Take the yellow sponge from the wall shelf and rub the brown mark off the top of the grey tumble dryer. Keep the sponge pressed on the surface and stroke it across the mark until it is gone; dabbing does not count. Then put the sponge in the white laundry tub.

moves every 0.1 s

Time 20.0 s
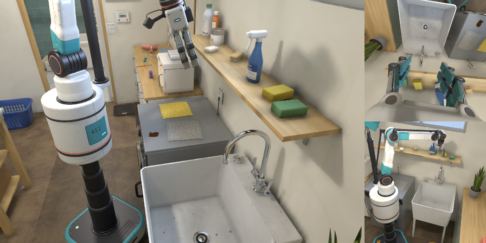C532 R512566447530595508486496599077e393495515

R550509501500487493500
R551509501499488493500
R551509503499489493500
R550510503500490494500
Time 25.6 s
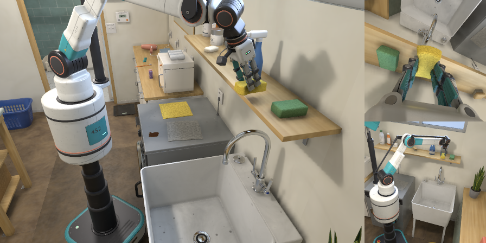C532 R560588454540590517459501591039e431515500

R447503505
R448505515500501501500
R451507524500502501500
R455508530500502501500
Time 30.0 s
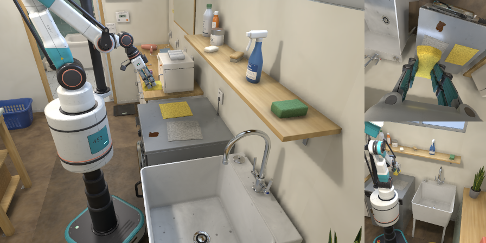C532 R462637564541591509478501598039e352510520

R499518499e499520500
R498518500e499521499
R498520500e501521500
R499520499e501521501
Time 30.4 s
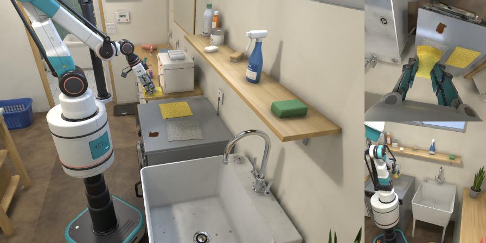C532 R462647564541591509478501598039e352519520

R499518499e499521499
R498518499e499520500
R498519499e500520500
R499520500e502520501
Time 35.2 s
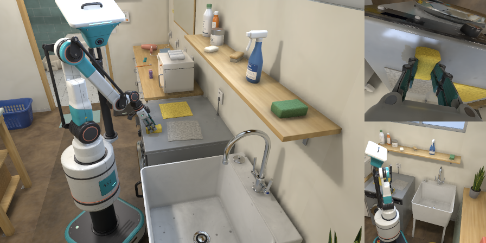C532 R456726591542590508479501598040e377586533

R496500489
R501500470
R505500460
R507500458
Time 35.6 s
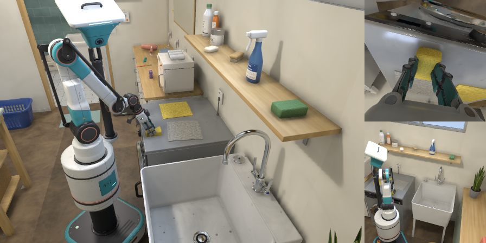C532 R457726581542590510479499598040e372586529

R508501459
R508501461499500500500
R507500470
R505500481
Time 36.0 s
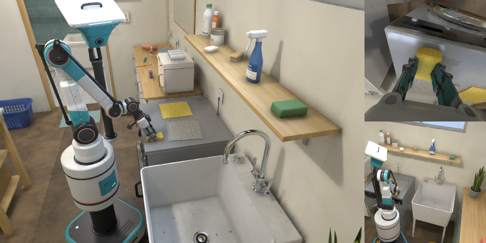C532 R460726565541591511478499598040e367587527

R503500490
hold
hold
hold
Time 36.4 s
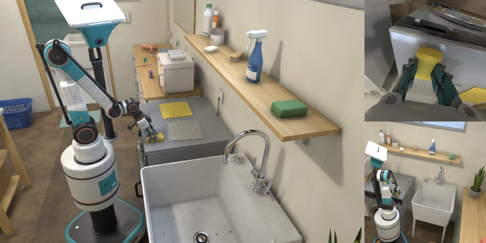C532 R461726564541591510478499598040e366587527

R503489496
R506477492
R509468484
R515464477
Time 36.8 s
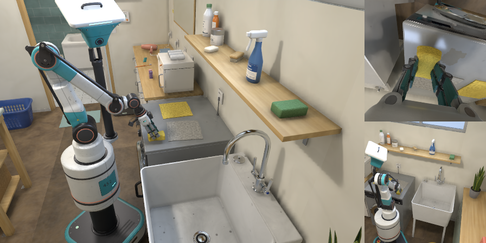C532 R464716559541591510478499598040e355589523

R522470469
R529480462
R533489458
R533495456
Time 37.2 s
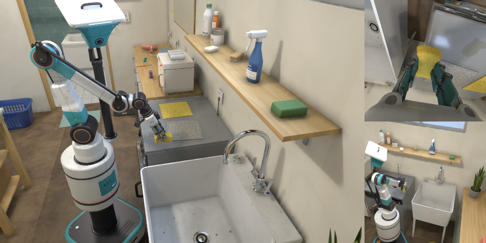C532 R477709543541591510478499598039e353589528

R532497456
R532497455
R532498456
R532498456
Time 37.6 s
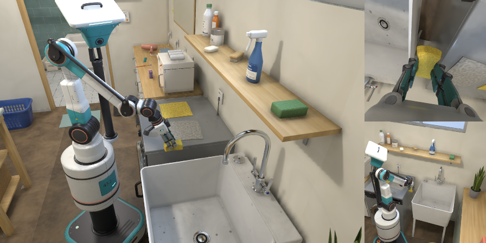C532 R490709526541591510478499598039e369587531

R532497456
R532497455
R532497456
R532497456
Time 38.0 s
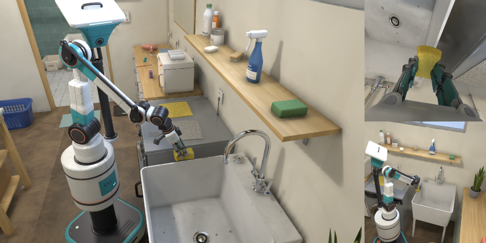C532 R507709504541591510478499598039e385587527

R532498457
R532501457498501500500
R531505457
R530511458
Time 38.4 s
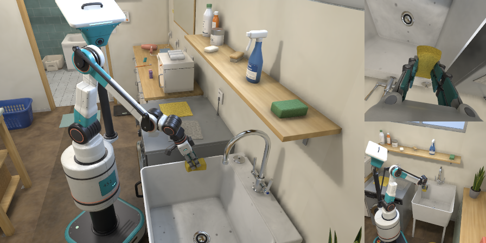C532 R521711485541591509479500598039e401591519

R528520462
R525528466
R520536472
R515542478
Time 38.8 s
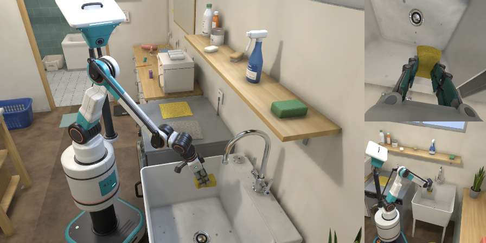C532 R532726471541591509479500598039e419599508

R510547485
R505550491
R501551496
R500551498
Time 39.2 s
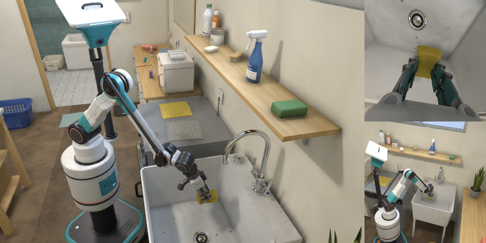C532 R534749468541591508479501598039e434611500

R499550500
R499547500
R499542500
R498537500
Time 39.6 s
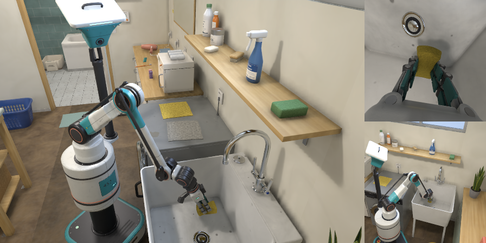C532 R534770468541591508479501598039e446625494

R498529500
R499523500
R499517500
R499511500
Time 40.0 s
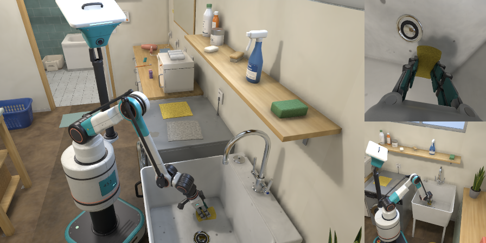C532 R534780468541591508479501598039e451633491

R499505500
hold
hold
hold
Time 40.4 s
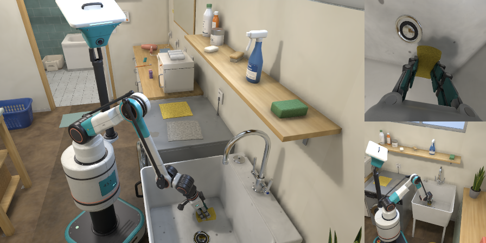C532 R534781468541591508479501598039e452635491

R499498499
hold
R500498499
hold
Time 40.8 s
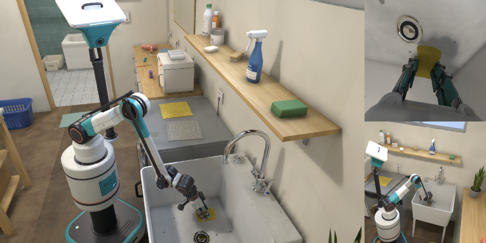C532 R534781467541591508479501598039e452635491

hold
hold
R499509500
R499519500
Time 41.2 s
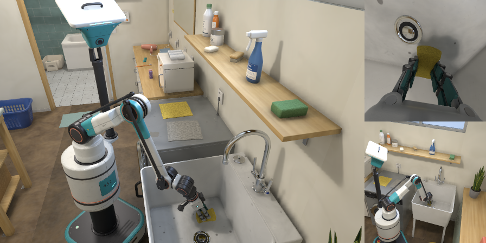C532 R534784468541591508479501598039e453636490

R500525500501499499500
R499526500
R499524500
R499519500
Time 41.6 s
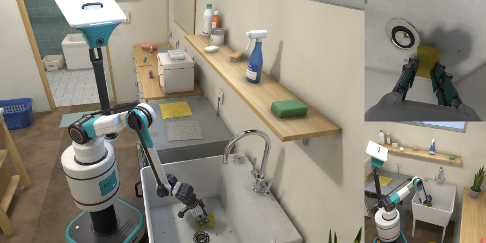C532 R535796468542590509478500598039e458646487

R499514500
R499509500
R499504500
hold
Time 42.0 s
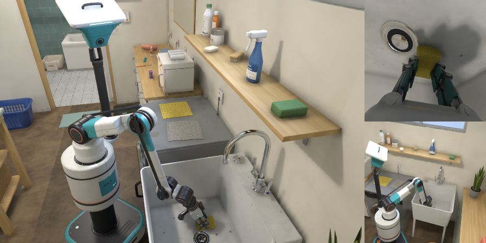C532 R535800468542590509478500598040e459650486

hold
R499499500500500500540
hold
hold
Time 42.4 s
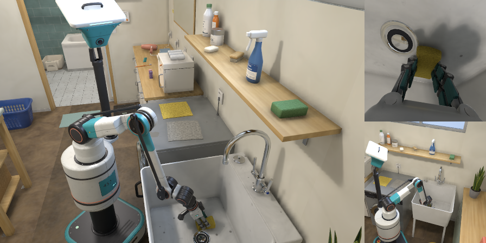C532 R534800468542590509478500598044e459650487

hold
hold
hold
R499493499
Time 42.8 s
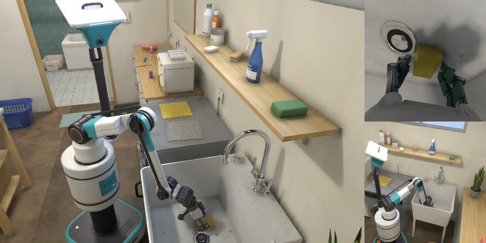C532 R534800468542591509478500598080e459650487

R499484499
R499473500
R499463500
R499454500
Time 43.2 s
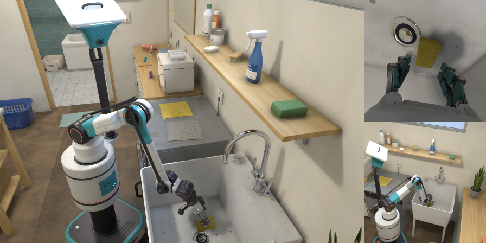C532 R534787467541591509478500598080e455641488

R499449500
R500445500
R500445500
R499445500
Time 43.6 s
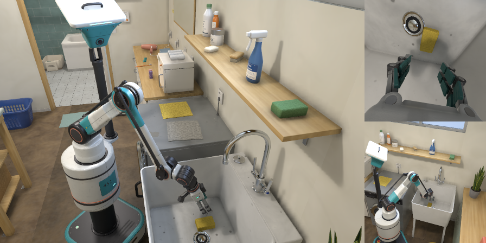C532 R534766468541591509478500598080e445624494

R499444500
R499446500
R500450500
R500455500
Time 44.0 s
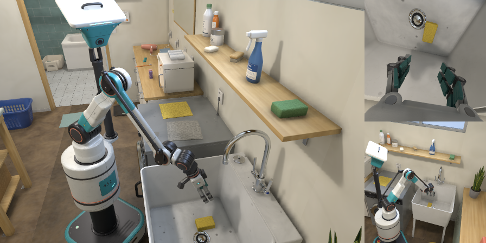C532 R534741468541591509478500598080e432610500

R500461500
R500468499
R499474499
R499483500
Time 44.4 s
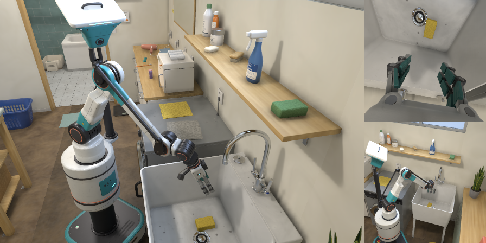C532 R534728468541591509478500598080e425603504

R499492500
hold
hold
hold
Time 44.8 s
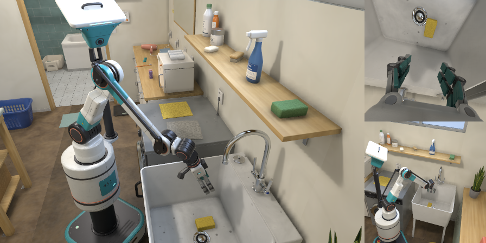C532 R534727468541591509478500598080e424603505

hold
hold
R499499501
hold
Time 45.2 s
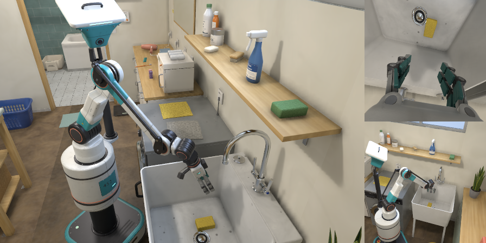C532 R534727468542590509478500598080e424603505

hold
hold
hold
hold
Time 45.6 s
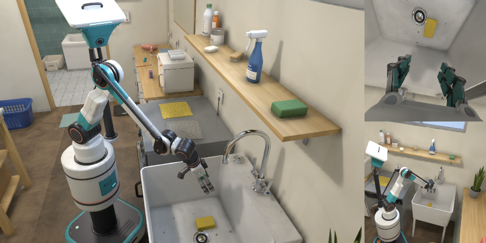C532 R534727468542591509478500598080e424603505

hold
hold
hold
hold
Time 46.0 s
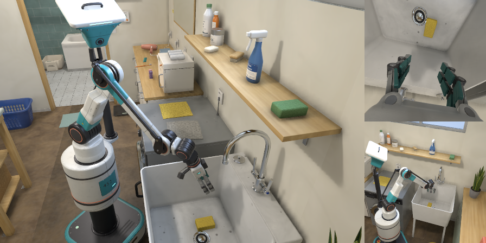C532 R534727468542591509478500598080e424603505

hold
hold
hold
hold
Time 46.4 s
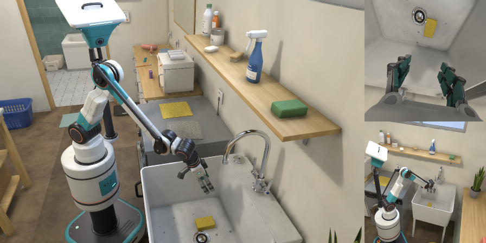C532 R534727468542591509478500598080e424603505

hold
hold
hold
hold
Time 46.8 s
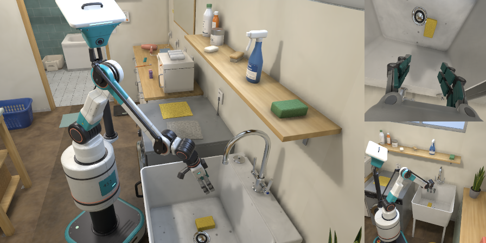C532 R534727468542591509478500598080e424603505

done
